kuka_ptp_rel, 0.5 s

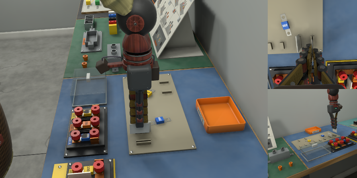R joints -4 22 34 87 0 38 -8, 606 45 90, -1 0 -100, 22 -97 0, 2. Torso joints 305. Camera 696 -511 583, -15 81 -57, 99 15 -4

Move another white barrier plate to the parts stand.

PTP_REL {A1 0.12, A2 2.30, A3 0.48, A4 -1.48, A5 0.00, A6 -1.34, A7 -0.12}
GRIP(0.0)
